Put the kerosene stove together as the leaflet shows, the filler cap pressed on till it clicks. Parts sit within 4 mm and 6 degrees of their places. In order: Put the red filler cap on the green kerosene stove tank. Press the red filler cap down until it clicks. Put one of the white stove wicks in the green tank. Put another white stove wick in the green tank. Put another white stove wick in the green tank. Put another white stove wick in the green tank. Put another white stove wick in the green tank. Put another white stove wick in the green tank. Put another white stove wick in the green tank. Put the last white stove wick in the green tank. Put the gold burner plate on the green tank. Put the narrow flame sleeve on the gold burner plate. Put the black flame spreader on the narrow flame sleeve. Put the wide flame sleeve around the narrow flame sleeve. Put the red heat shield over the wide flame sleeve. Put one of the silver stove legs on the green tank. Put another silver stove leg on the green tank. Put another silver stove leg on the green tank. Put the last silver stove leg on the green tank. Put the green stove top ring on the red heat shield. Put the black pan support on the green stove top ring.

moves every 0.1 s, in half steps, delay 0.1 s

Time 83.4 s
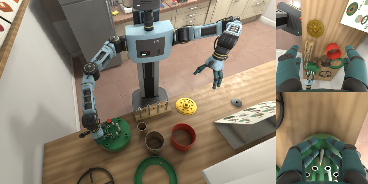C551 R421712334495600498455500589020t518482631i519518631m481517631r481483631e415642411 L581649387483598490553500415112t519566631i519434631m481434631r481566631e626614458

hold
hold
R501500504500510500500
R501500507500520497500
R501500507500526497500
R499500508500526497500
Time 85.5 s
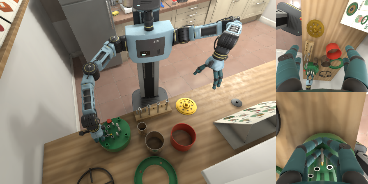C551 R421712335496600499470500596000t518495631i519508631m481510631r481490631e415643411 L581649387483598490553500415112t519566631i519434631m481434631r481566631e626614458

R478492498r500505498
R470494498500502500500
R466496499500504500500
R464498503500510500500
R462498513498516501500
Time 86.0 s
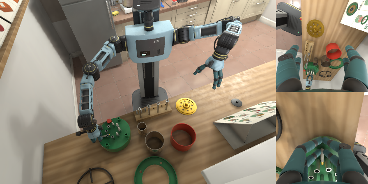C551 R416711334497600499471500596000t518495630i519508631m481511631r481490631e415643410 L581649387483598490553500415112t519566631i519434631m481434631r481566631e626614458

R464498519498522501500
R466498522498522501500
R474500521500520500500
R481504515
R490504510500508500500t500501500i500497499r500504498
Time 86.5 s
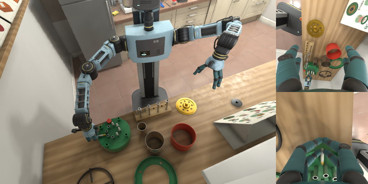C551 R410711337496600499483500599000t518495630i519508631m481511631r481490631e411642413 L580649387483598490553500415112t519566631i519434631m481434631r481566631e626614458

R497504505t500496500i500502500m500500499r500500499
Rt500491500i500507500m500504500r500496499
Rt500490500i500508500m500505500r500494500
Rm500505500
Rm500503500
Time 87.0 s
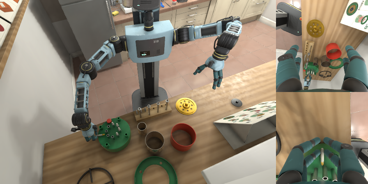C551 R408712338496600499487500599010t518487631i519513631m481513631r481487631e410643414 L581649387483598490553500415112t519566631i519434631m481434631r481566631e626614458

Rr500499500
hold
hold
hold
R500502503
R500504503
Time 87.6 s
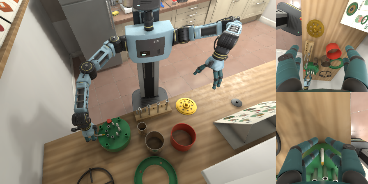C551 R408712338496600499487500599016t518484631i519516631m481516631r481484631e410643414 L581649387483598490553500415112t519566631i519434631m481434631r481566631e626614458

R500506503
hold
R503502503
Rt500504500i500496500m500495500r500505500
hold
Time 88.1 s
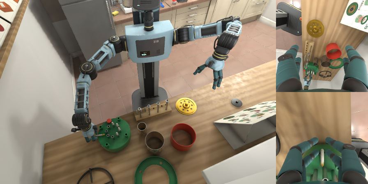C551 R408713338496600499487500599016t518484631i519516631m481516631r481484631e410643414 L581649387483598490553500415112t519566631i519434631m481434631r481566631e626614458

R500500503t500504500i500496500r500505500
Rt500504500i500496500m500495500r500505500
Rt500504500i500496500m500499500r500501500
Rt500504500i500496500m500500499
Rt500504500i500496500m500500499r500500499
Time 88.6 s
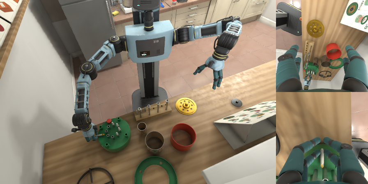C551 R408713338496600499487500599004t518490631i519510631m481512632r481489632e410643414 L581649387483598490553500415112t519566631i519434631m481434631r481566631e626614458

Rt500504500i500496500
Rt500501500i500499500m500498500r500503499
Rt500503498i500494497m500492497r500509497
Rt500507496i500489494m500487495r500514494
Rt500509495i500486492m500484492r500517492
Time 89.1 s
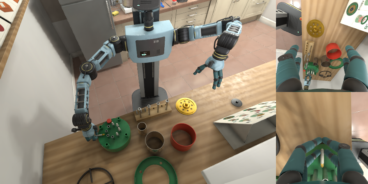C551 R408713338496600499487500599000t518493631i519507631m481512631r481489631e410643414 L581649387483598490553500415112t519566631i519434631m481434631r481566631e626614458

R500496503t500502499i500495498m500493498r500507498
R500482503t500501500i500498499m500496499r500504499e502486499
R500466503t500500499i500499500
R503448503t500500499i500498499r500505498
R505440506500502500500i500498499m500495498
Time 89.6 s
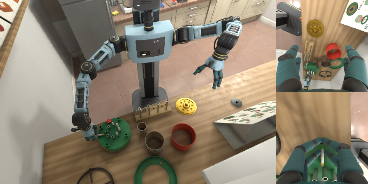C551 R408711338496600499487500599000t518493630i519507630m481512631r481490631e409640414 L580649387483598490553500415112t519566631i519434631m481434631r481566631e626614458

R521438514500510503500t500501500
R542438520501518507500t500502500i500497499
R572442532500532513500
R594446543501542517500
R611452552502548522500
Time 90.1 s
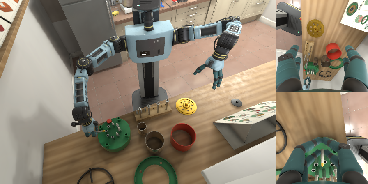C551 R414700340493600499495500600000t518493630i519506630m481512631r481490631e406635416 L580649387483598490553500415112t519566631i519434631m481434631r481566631e626614458

R619458561505550522500
R621468570505550522500
R617478578505548519500
R612488587507544518500
R608494595507540515500e529484485
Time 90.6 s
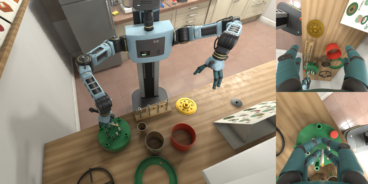C551 R436692351479598505527501596000t518493630i519506630m481512631r481490631e409630415 L581649387483598490553500415112t519566631i519434631m481434631r481566631e626614458

R603498602508536514500e530486483
R600502605509532511500e532490482
R595506608510530510500e533498481
R592508608510530510500e533502481
R589510611509528508500
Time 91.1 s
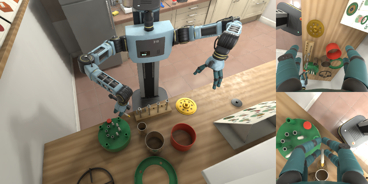C551 R458692373472595516551501586000t518493630i519506630m481512631r481490631e415628411 L581649387483598490553500415112t519566631i519434631m481434631r481566631e625614458

R586512610509526508500
R579512604508524507500
R570512593508520507500
R556510576507516505500
R542508559505512503500
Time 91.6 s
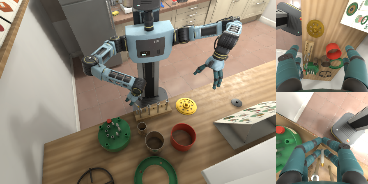C551 R473694393469592524564501577000t518493630i519506630m481512631r481490631e421629408 L581649387483598490553500415112t519566631i519434631m481434631r481566631e626614458

R526506538
hold
R503502510502502499500
R501500504
hold
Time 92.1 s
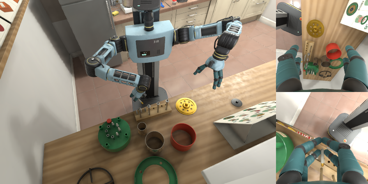C551 R478695398469591527567501574000t518493630i519506630m481512631r481490631e423630407 L581649387483598490553500415112t519566631i519434631m481434631r481566631e626614458

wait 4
R498500501
hold
hold
R489498496505514503500
R478498492509528508500
R469496487514544511500
R462496485518554513500
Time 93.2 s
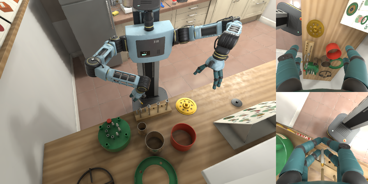C551 R476695398470590533574500568000t518493630i519506630m481512631r481490631e422630407 L581649387483598490553500415112t519566631i519434631m481434631r481566631e626614458

R457496481521560514500
R455496480524562514500
R455496480526562513500
R455496480526562510500
R454496478526562507500
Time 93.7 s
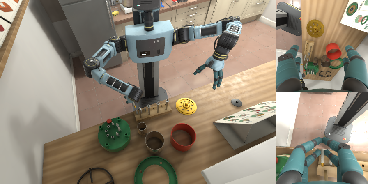C551 R469694395479581554593499537000t518493630i519506630m481512631r481490631e420633408 L581649387483598490553500415112t519566631i519434631m481434631r481566631e626614458

R452496479527562504500
R452496479528564503500
R452496479528564500500
R454496478529564497500
R454496478527562496500
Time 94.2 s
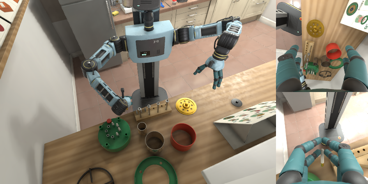C551 R460693390508567574599500490000t518493630i519506630m481512631r481490631e413638412 L581649387483598490553500415112t519566631i519434631m481434631r481566631e626614458

R454496478526562494500
R454496478525562490500
R453496476524562488500
R453496476524562486500
R454496475523564484500
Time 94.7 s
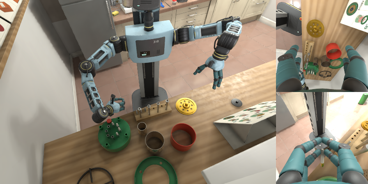C551 R452692385543552573586500449000t518493630i519506630m481512631r481490631e407642416 L581649387483598490553500415112t519566631i519434631m481434631r481566631e626614458

R454496475522564482500
R456494474518564481500
R456494474516564479500
R457494473515564477500
R459494471514564476500
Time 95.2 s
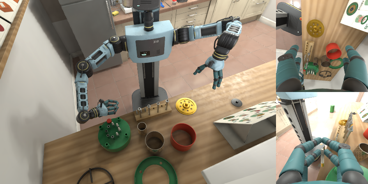C551 R445691380574537556560500420000t518493630i519506630m481512631r481490631e400646422 L581649387483598490553500415112t519566631i519434631m481434631r481566631e626614458

R459496469513562474500
R460496466510562474500
R460494463506564472500
R463494458503564472500
R465492451503564472500
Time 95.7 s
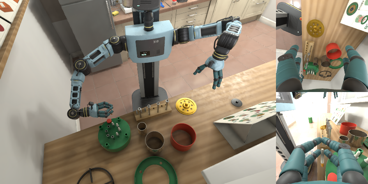C551 R437690372596519521521500402000t518493630i519506630m481512631r481490631e393649431 L580649387483598490553500415112t519566631i519434631m481434631r481566631e626614458

R469492443500564472500
R473492432497560474500e491508518
R481492425497554477500
R489494429497540484500
R498494440497526490500
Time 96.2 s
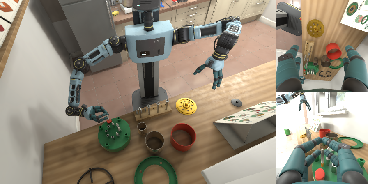C551 R431688359598500480480500402000t518493630i519506630m481512631r481490631e390651436 L580649387483598490553500415112t519566631i519434631m481434631r481566631e626614458

R501496460498514494500
hold
hold
hold
hold
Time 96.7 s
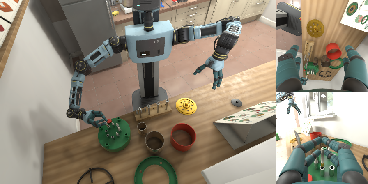C551 R430687351595495469469501405000t518493630i519506630m481512631r481490631e392653434 L580649387483598490553500415112t519566631i519434631m481434631r481566631e626614458

hold
hold
R503498503
hold
R503496503
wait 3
R503506503
R503514503499500498500
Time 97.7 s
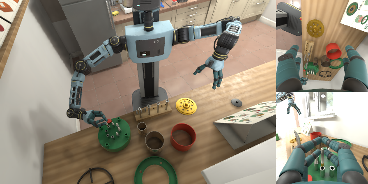C551 R431687351595495469469501405000t518493630i519506630m481512631r481490631e392653434 L580649387483598490553500415112t519566631i519434631m481434631r481566631e626614458

R503518503
R503518503
R503518503
R501520502
R501526502
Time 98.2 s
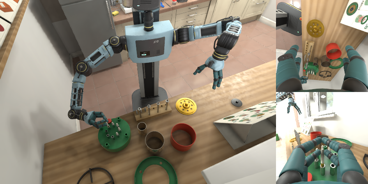C551 R431691351595494469469500405000t518493630i519506630m481512631r481490631e393655433 L580649387483598490553500415112t519566631i519434631m481434631r481566631e626614458

R501536502
R501538502
R501536502
hold
R503512503
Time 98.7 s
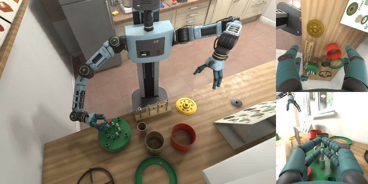C551 R431698351595494469469500405000t518493630i519506630m481512631r481490631e397659430 L580649387483598490553500415112t519566631i519434631m481434631r481566631e626614458

hold
hold
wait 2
Rt500501499i500499499m500496498r500504498
Rt500496500i500504500m500500499r500499499
Rt500491501i500509501m500504500r500495500
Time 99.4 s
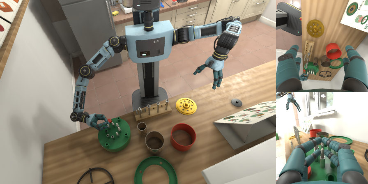C551 R431699351595494469469500405000t518492630i519507630m481512631r481489631e397660430 L580649387483598490553500415112t519566631i519434631m481434631r481566631e625614458

Rt500490501i500510501m500505500r500493500
Rm500505500
Rm500503500
hold
hold
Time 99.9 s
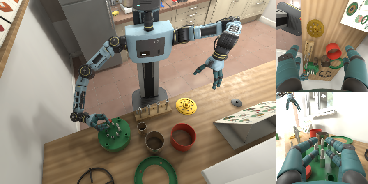C551 R431699351595494469469500405018t518482631i519517631m481518631r481483631e397660430 L580649387483598490553500415112t519566631i519434631m481434631r481566631e625614458

R493496503
R479496509
R464494513
R455492518
R454492516
R457492517
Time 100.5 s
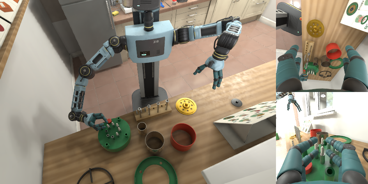C551 R427698353595494469469501405019t518482631i519517631m481518631r481482631e397660430 L580649387483598490553500415112t519566631i519434631m481434631r481566631e626614458

R467494514499500498500
hold
hold
hold
hold
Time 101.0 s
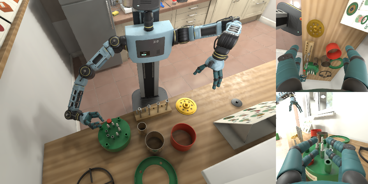C551 R421697355595494469469500405019t518482631i519517631m481518631r481482631e397661430 L580649387483598490553500415112t519566631i519434631m481434631r481566631e626614458

R514496517501488504500t500499500i500502500m500501500r500499500
R526496533503476510500
R544494552504458517500
R556492566503446523500
R564492577501438527500
